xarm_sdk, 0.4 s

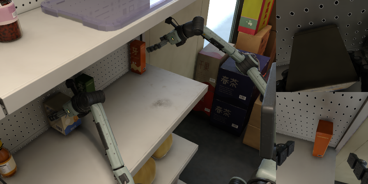R 730 -219 179, 83 5 -56, 6 -100 0, 116. L 822 293 89, 80 0 -60, 0 -100 0, 85. Camera 101 743 766, 49 -64 -60, -80 -59 -2
right.set_servo_cartesian([730.4, -219.4, 179.5, -179.7, -55.9, 3.5])
right.set_gripper_position(850)
left.set_servo_cartesian([821.9, 293.4, 88.5, -179.9, -52.9, 0.1])
left.set_gripper_position(619)

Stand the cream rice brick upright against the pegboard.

right.set_servo_cartesian([729.3, -219.8, 180.3, -179.7, -56.0, 3.4])
right.set_gripper_position(846)
left.set_servo_cartesian([820.4, 292.5, 83.4, -179.8, -53.1, 0.0])
left.set_gripper_position(547)
